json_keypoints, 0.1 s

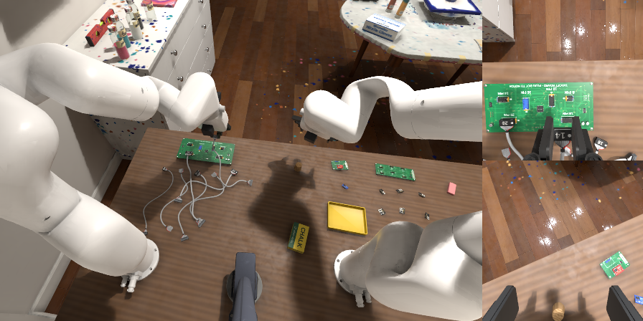R 470 -223 160, 44 -24 -87, -49 -87 0, 89. L 476 129 134, 26 -3 -97, -11 -99 0, 19. Camera -89 4 796, 56 3 -83, 6 -100 0
{"right": {"points": [416.9, -193.5, 263.6, 496.0, -175.2, 159.9, 443.3, -270.0, 159.7]}, "left": {"points": [444.6, 132.2, 250.3, 473.5, 109.1, 134.4, 477.7, 148.2, 134.4]}}

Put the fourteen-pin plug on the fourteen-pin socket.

{"right": {"points": [417.0, -193.5, 263.7, 496.0, -175.1, 160.0, 443.3, -270.0, 159.8]}, "left": {"points": [452.0, 174.3, 250.2, 482.2, 161.1, 134.4, 484.2, 181.1, 134.4]}}
